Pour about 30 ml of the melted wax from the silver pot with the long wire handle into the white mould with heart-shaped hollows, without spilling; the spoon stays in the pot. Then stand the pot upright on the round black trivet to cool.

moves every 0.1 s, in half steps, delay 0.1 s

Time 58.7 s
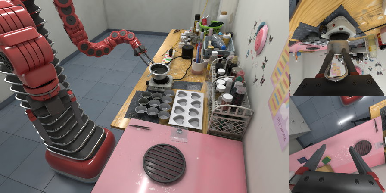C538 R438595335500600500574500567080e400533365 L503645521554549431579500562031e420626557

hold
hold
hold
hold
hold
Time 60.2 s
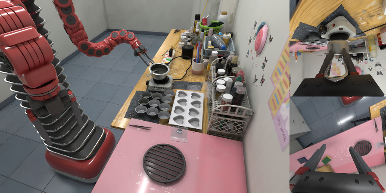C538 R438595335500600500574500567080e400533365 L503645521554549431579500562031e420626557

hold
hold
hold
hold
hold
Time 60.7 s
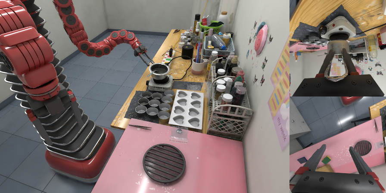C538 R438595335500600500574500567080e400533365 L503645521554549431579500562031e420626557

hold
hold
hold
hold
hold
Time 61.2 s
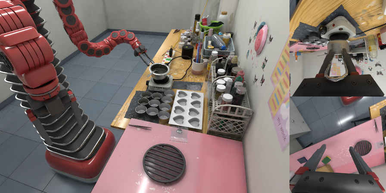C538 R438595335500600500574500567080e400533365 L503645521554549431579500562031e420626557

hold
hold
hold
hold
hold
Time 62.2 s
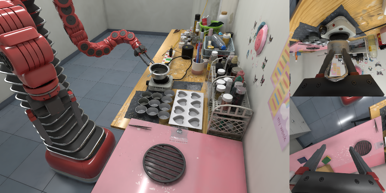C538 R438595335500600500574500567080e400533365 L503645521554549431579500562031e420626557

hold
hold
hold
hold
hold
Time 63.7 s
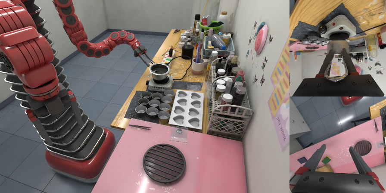C538 R438595335500600500574500567080e400533365 L504645520555547431578500563031e420627556

L509490440488492490500
L510488424488490488500
L510490412488490490500
L510492408490488492500
L512492406494490494500
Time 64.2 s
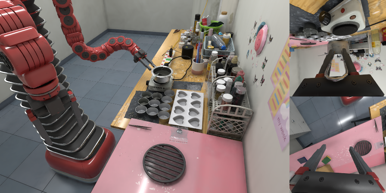C538 R438595335500600500574500567080e400533365 L506644505563539432573500568031e416631545

L512492406496490496500
L512494406498490496500
L510498408498488498500
L512498408496488498500
L512500408494488500500
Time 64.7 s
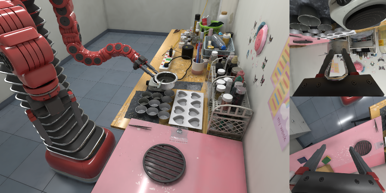C538 R438595335500600500574500567080e400533365 L509644485570537438566500575031e413632530

L512504408492490502500
L512508408488490504500
L512510410486490504500
L510512412484490504500
L508514416482490506500
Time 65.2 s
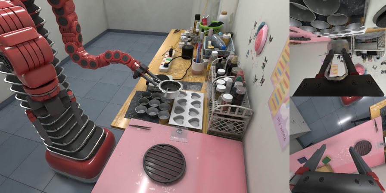C538 R438595335500600500574500567080e400533365 L512646465574535442559507580031e413632513

L506518422480492506500
L508516428480492506500
L511516434480492506500
L509518438480492506500
L509520442480492506500
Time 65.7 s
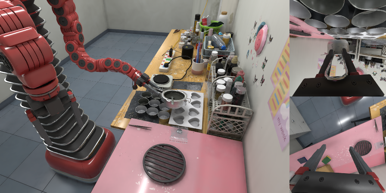C538 R438595335500600500574500567080e400533365 L514651448576532443553521582031e414631500

L507518450482494506500
L507516458484496504500
L507506472488496502500
L502508480490498502500
L500500490
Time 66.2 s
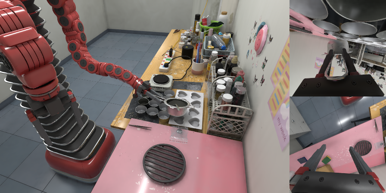C538 R438595335500600500574500567080e400533365 L516656438577529443548532582031e417630495

hold
L498496500
hold
hold
hold
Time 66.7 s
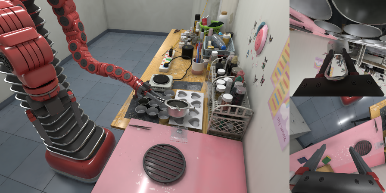C538 R438595335500600500574500567080e400533365 L516656437577529443547534581031e417630494

hold
L498492502
hold
L498492500
L498492500500500496500
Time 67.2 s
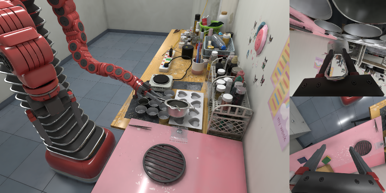C538 R438595335500600500574500567080e400533365 L516656437577529443547534581031e417630494

hold
L498494502
L498494502498500498500
hold
L498494502
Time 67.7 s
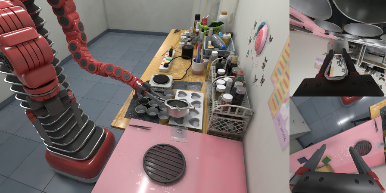C538 R438595335500600500574500567080e400533365 L516656436577529443548533581031e417630494

hold
hold
hold
hold
hold
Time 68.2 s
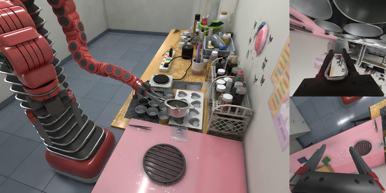C538 R438595335500600500574500567080e400533365 L516656437577529443548533581031e417630494

hold
hold
hold
hold
hold
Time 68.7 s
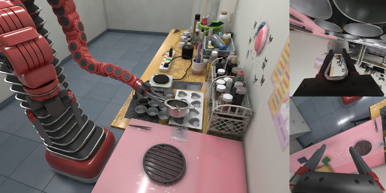C538 R438595335500600500574500567080e400533365 L516656437577529443548533581031e417630494

hold
hold
hold
hold
hold
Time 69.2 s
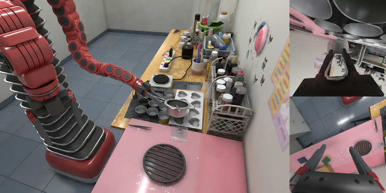C538 R438595335500600500574500567080e400533365 L516656437577529443548533581031e417630494

hold
hold
hold
hold
hold
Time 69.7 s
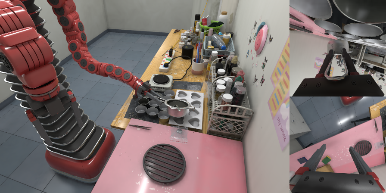C538 R438595335500600500574500567080e400533365 L516656437577529443548533581031e417630494

hold
hold
hold
hold
hold
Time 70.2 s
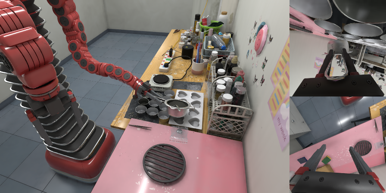C538 R438595335500600500574500567080e400533365 L516656437577529443548533581031e417630494

hold
hold
L498496500494500500500
L498498500488500502500
L498500500482500504500
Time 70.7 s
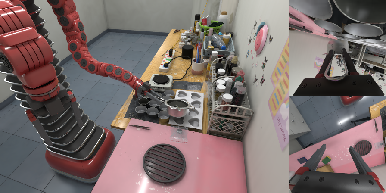C538 R438595335500600500574500567080e400533365 L516656436577529443547534581031e417630494

L498498502480500504500
L498496502480500504500
L498494502482500504500
L498494502486500502500
L498492502490500500500
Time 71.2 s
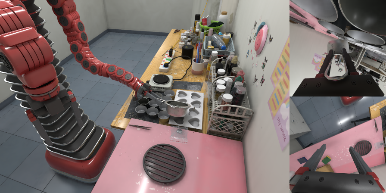C538 R438595335500600500574500567080e400533365 L516657436576525439545547576031e419633498

L498492502492500500500
hold
L498490502494500500500
hold
L498492502496500498500
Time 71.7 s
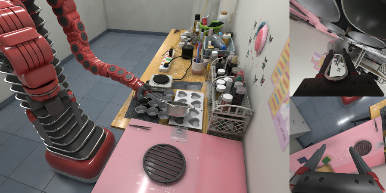C538 R438595335500600500574500567080e400533365 L516657436575523438545551574031e420634500

L498492502
hold
L498492504498500498500
L498492504
hold
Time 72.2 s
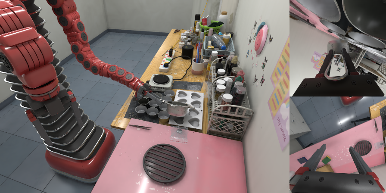C538 R438595335500600500574500567080e400533365 L516657436575523438545552573031e420634501

hold
hold
L498492502506500496500
L498492502514500492500
L496490502522500490500
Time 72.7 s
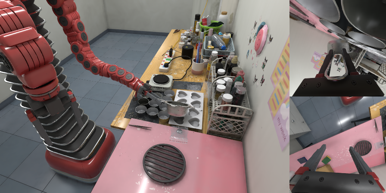C538 R438595335500600500574500567080e400533365 L516657436575524439545550574031e420634501

L496490500524500487500
L496490502526500489500
L496490502524500489500
L496486500524500489500
L496480498524500487500
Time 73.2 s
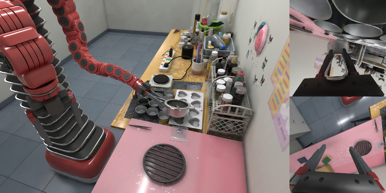C538 R438595335500600500574500567080e400533365 L516656437577530444548532582031e417630494

L496470496524500487500
L496460494524500487500
L496450492522500490500
L496442490520500490500
L496440488518500490500
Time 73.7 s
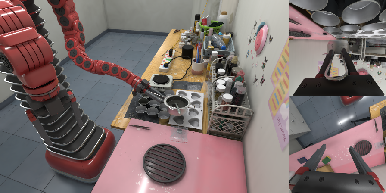C538 R438595335500600500574500567080e400533365 L515650435579534450549513586031e414623487

L494444486516500490500
L496450490512500492500
L496460494508500494500
L498474498
hold
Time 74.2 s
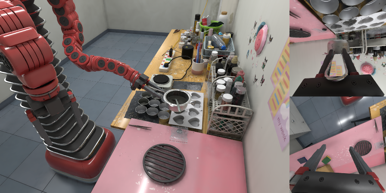C538 R438595335500600500574500567080e400533365 L515640433581536454549501587031e411614480

hold
hold
L500494504500500498500
hold
hold
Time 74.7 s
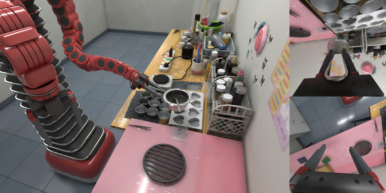C538 R438595335500600500574500567080e400533365 L515639433581537454549500587031e411613479

L498496502
hold
hold
hold
hold
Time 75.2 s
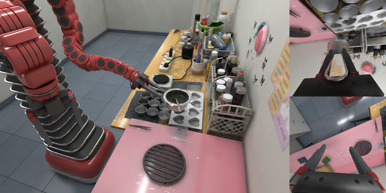C538 R438595335500600500574500567080e400533365 L515639433581537454549500587031e411613479

hold
hold
hold
hold
hold
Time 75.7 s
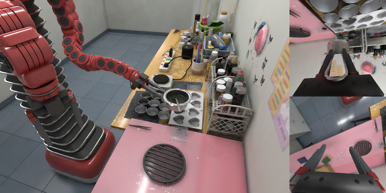C538 R438595335500600500574500567080e400533365 L515639433581537454549500587031e411613479

L496496494498502498500
L494496482498504498500
L489496466498508498500
L485494454500510498500
L481496440500514498500
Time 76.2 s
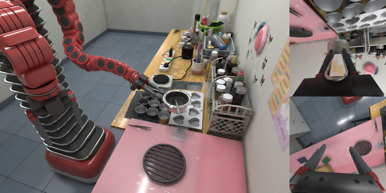C538 R438595335500600500574500567080e400533365 L514639429580537452552500586031e412613479

L476496426500518498500
L472500413498522498500
L468504403498522498500
L464512395498524498500
L464516391498526498500
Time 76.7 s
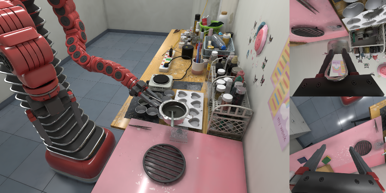C538 R438595335500600500574500567080e400533365 L509640411573537442563499578031e415612476

L462526391498526498500
L464532395498526500500
L466540405500524500500
L470540415498520500500
L472542429498516500500
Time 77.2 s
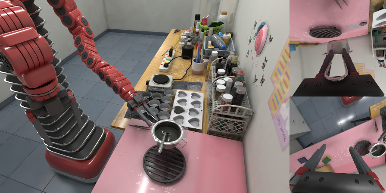C538 R438595335500600500574500567080e400533365 L501647388560536429576499565031e426613474

L477536441498514500500
L485526456500510498500
L489518470498508498500
L494506484498504498500
hold
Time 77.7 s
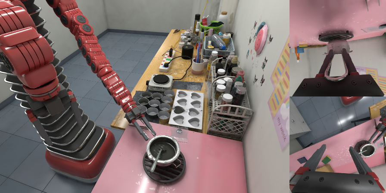C538 R438595335500600500574500567080e400533365 L498655377554536424582499558031e433613468

hold
hold
hold
hold
hold
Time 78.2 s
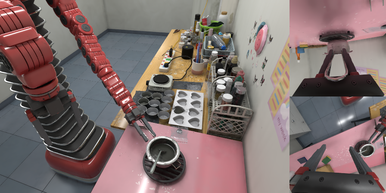C538 R438595335500600500574500567080e400533365 L498656376554537424582499557031e434612467

L498494506
L498494508
hold
hold
hold
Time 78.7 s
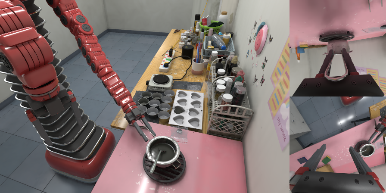C538 R438595335500600500574500567080e400533365 L498656376554537424582499558031e434613467

hold
L498496504
L498500504
L498506504498500500500
L498508504
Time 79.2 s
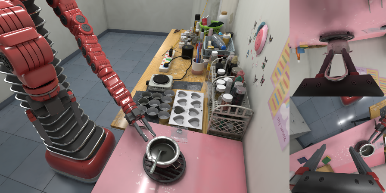C538 R438595335500600500574500567080e400533365 L498656376554537424582499557031e434613467

L498508504
L498508504
L498494504498500498500
L498494504500500500500
hold
